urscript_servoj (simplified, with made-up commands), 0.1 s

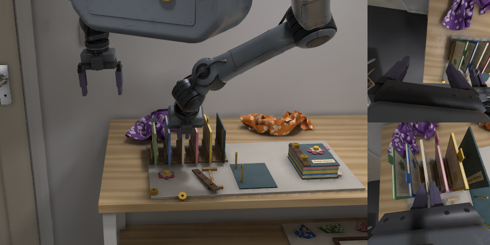R joints 60 -3 -121 83 -20 -52 -62, 382 159 115, 51 34 -79, 56 -83 0, 12. L joints 24 80 -50 121 -67 -22 -31, 318 397 227, 7 -2 -100, 46 -89 5, 94. Torso joints 775. Base. Camera -886 -515 731, 82 43 -38, 47 -88 1
right: servoj([1.0520, -0.0555, -2.1178, 1.4446, -0.3497, -0.9071, -1.0803])
right: rq_move(221)
left: servoj([0.4138, 1.4030, -0.8724, 2.1069, -1.1772, -0.3796, -0.5358])
left: rq_move(0)
set_torso([0.775])
set_base([0.000, 0.000, 0.0000])

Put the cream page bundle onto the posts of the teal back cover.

right: rq_move(254)
set_base([0.000, 0.000, -0.0002])
